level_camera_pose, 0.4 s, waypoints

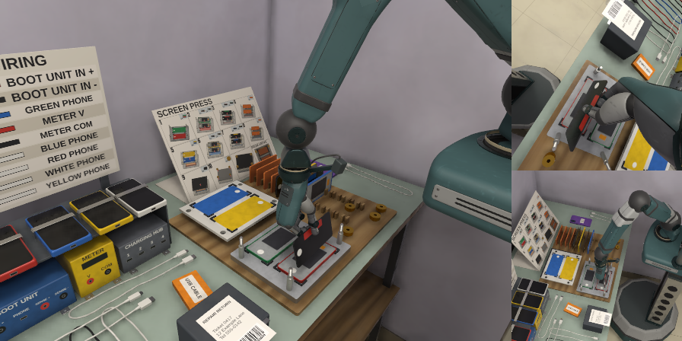R 120 450 599, 51 78 35, -63 62 -47, 0, tips 33 47 121, 19 46 119, 5 40 64. Base. Camera 563, 0 46 89, 100 -1 0
R530613400551578535437562453000t500500500i500500500m500500500 B500500500

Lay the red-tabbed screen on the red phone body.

R531616399552578535436562454000t493502500i500497498
